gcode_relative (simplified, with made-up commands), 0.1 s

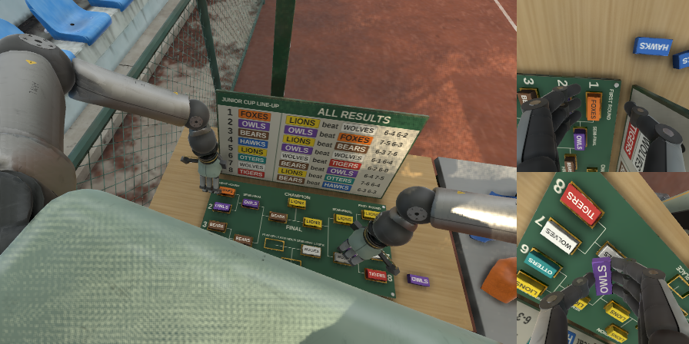R 344 -207 77, -1 0 -100, -82 57 1, 20, tips 0 -19 144, 23 19 147, 0 19 147, -23 19 147. L 419 300 76, -1 0 -100, 99 16 -1, 64, tips 0 42 145, 23 -40 147, 0 -40 147, -23 -40 147. Base. Head 20 60. Camera 117 24 798, 46 17 -87, 34 -94 0

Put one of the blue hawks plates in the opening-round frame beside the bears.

T1 G91 G1 X-7.0 Y27.6 Z-0.5 A0.1 B0.0 C5.2 S5.1
T2 G91 G1 X11.3 Y21.4 Z-1.0 A0.0 B-0.1 C0.0 S64.6
